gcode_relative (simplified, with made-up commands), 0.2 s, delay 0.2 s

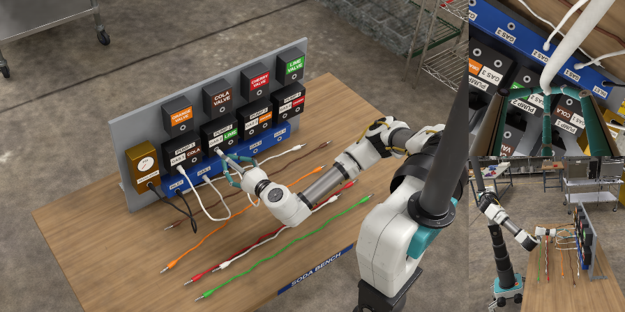R 660 -139 169, 95 -21 -24, 22 98 0, 9, tips 0 -15 199, 8 5 198, -7 4 198. Base. Camera -214 737 1492, 47 -50 -73, -73 -68 -1

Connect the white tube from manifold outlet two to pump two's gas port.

G91 G1 X1.0 Y0.1 Z0.3 A0.0 B0.0 C0.0 S2.8
M100 (thumb) 0.0 3.4 -0.3
M100 (index) -2.8 -1.3 -0.2
M100 (middle) -2.4 1.4 -0.4
